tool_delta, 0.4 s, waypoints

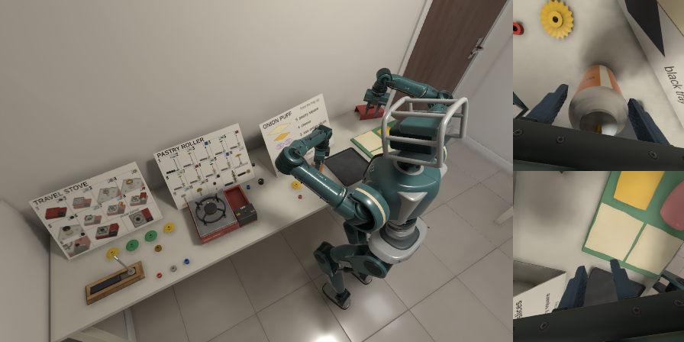R 563 899 1141, 0 100 0, 89 0 -45, 35. L 258 1014 894, -1 100 0, 22 0 98, 87. Base. Camera 1101, -4 76 65, 100 5 0

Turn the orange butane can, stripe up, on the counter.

R500500500 L500500500500500500449 B500500500
